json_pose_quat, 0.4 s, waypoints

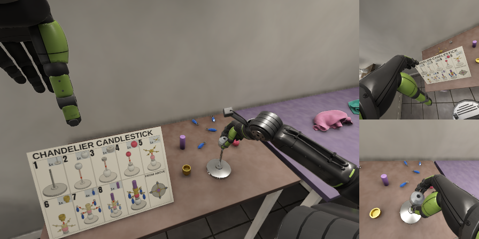R 393 -487 170, 32 23 -92, 62 -79 1, 37, tips 15 20 124, 24 71 126, 6 72 126, -10 42 56, -22 42 51. L 359 -50 513, 0 0 -100, -100 0 0, 96, tips 15 12 123, 21 -106 124, 4 -106 125, -13 -107 122, -28 -104 102. Base. Camera 94 -55 624, 66 -48 -58, -59 -81 0
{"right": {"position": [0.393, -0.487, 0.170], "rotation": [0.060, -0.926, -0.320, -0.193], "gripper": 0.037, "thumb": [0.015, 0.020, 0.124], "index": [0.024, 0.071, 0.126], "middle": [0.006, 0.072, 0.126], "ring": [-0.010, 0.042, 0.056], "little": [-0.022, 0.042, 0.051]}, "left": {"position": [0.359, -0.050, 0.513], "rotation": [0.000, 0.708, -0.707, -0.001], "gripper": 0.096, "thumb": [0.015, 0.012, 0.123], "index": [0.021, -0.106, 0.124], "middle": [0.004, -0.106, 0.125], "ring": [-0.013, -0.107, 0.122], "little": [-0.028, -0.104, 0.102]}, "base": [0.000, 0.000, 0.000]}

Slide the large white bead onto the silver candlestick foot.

{"right": {"position": [0.393, -0.487, 0.107], "rotation": [0.061, -0.925, -0.320, -0.193], "gripper": 0.022, "thumb": [0.018, 0.042, 0.119], "index": [0.023, 0.060, 0.123], "middle": [0.006, 0.060, 0.122], "ring": [-0.011, 0.042, 0.056], "little": [-0.021, 0.041, 0.051]}, "left": {"position": [0.358, -0.050, 0.513], "rotation": [0.000, 0.707, -0.707, 0.000]}}
